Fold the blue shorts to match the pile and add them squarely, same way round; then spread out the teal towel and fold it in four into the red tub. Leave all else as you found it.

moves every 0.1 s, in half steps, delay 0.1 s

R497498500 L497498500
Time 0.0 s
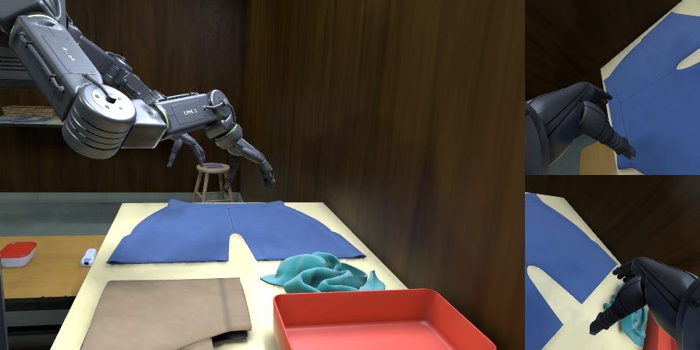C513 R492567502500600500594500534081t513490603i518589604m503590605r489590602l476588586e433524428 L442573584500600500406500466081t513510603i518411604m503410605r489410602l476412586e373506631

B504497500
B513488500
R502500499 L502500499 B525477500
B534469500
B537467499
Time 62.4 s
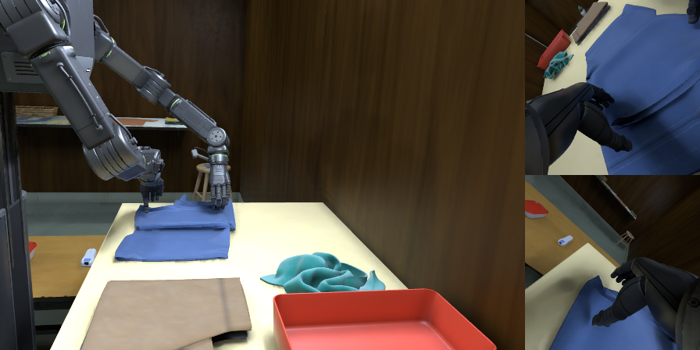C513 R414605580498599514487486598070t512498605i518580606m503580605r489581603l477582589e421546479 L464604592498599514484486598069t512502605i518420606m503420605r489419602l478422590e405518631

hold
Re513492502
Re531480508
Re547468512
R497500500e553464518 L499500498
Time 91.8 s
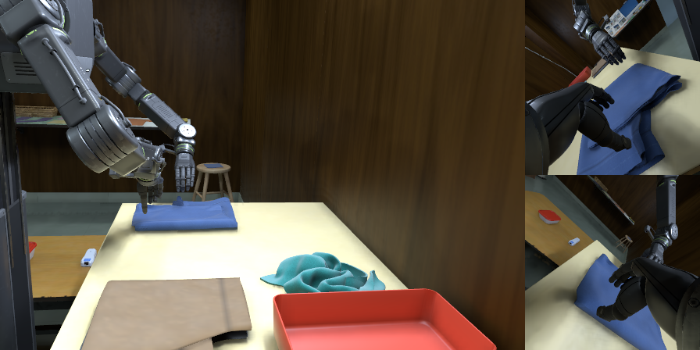C513 R422594544497599517484483597046t513510605i517568605m503568606r490569602l477571592e429533443 L436596597503598480484520597062t512498605i518424605m503423605r489423602l477422591e378514645

L573476423522500504500t500494500i500503500r500502500
R503500500 L583478415524500503500t500494499i500503500m500503500
L583484412524500503500t500495500i500503500
R503500500 L580486415523500502500t500504500i500499500m500502500r500502500l500501500
R501500502 L569492421520498501500t500507500
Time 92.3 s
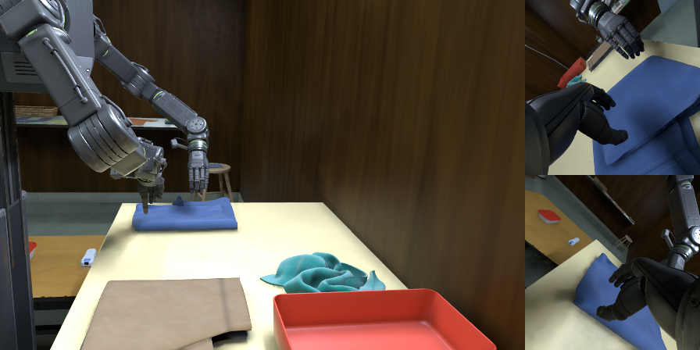C513 R422595544497599517484483597046t513510605i517568605m503568606r490569602l477571592e430533443 L451592583500600495484505599044t513486605i518430605m503428605r489425602l477424591e395516638

R501500502 L562494428517498501500t500505500i500499500r500503500
R501500502 L556498433514500501500l500502500
R501500502 L553500436513500499500t500501500i500501500r500502500
R504502502 L551502437513500499500t500495500i500502500m500502500
R504500502 L551504437513500499500t500499500r500502500l500502500e564504439
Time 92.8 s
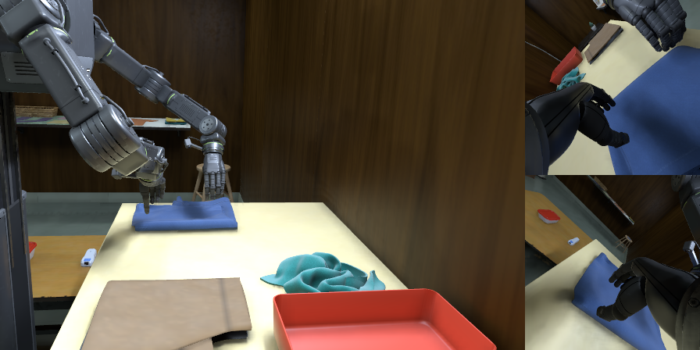C513 R423595544497599517484483597046t513510605i517568605m503568606r490569602l477571592e430533444 L463592569498600506484494598051t513493605i518429605m503428605r489428602l477427592e408518628

R505500503 L547508438513500502500t500495500i500503500
R504500505 L545508439513500502500t501488498i500508499m500504499r500502500l500502500
R504500505 L542512442513500502500t500498500i500501500m500501500
R504500505 L539514445513500499500t500503500m500501500
R503498503 L526512459
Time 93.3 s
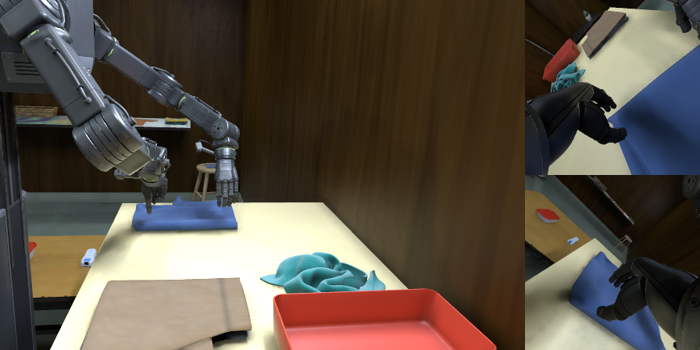C513 R424595545497599517484483597046t513510605i517568605m503568606r490569602l477571592e431533445 L473594558496599514484486598039t513484604i518434605m503432605r489431602l477429592e420519615

L514506477
hold
hold
hold
hold
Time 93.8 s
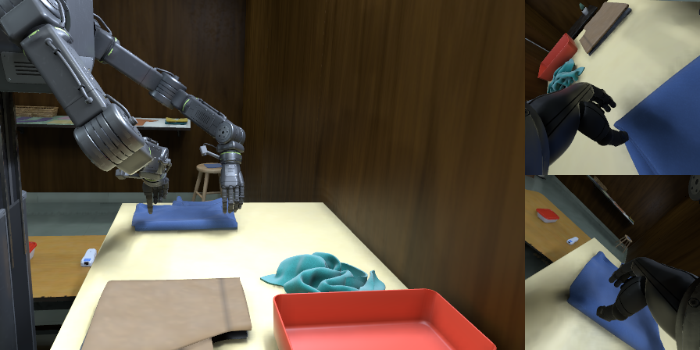C513 R425595545497599517484483597046t513510605i517568605m503568606r490569602l477571592e431533445 L476595554497598517484483597046t513490605i518432605m503431605r489431602l477429592e422520611

hold
R497522497 L499522496
R496542495 L499542493
R495556497 L498556491
R495556497 L499554493
R497548497502500499500 L499548496
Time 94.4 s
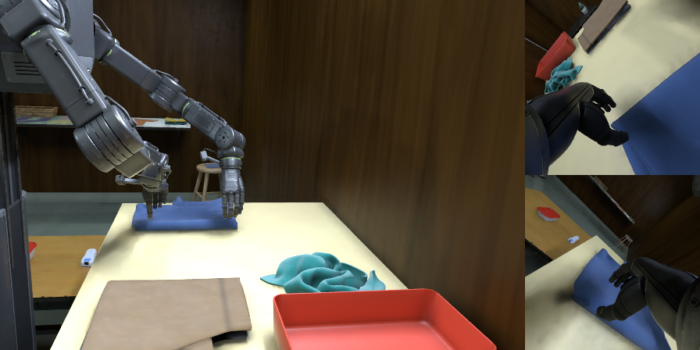C513 R425601545497599517484483597046t513510605i517568605m503568606r490569602l477571592e430534447 L476601553497598517484483597046t513490605i518432605m503431605r489431602l477429592e422523607

R497540497 L497540497
R499532498 L496532498
R497528500 L497526500
R497522500 L498520501
R497516500 L499514498
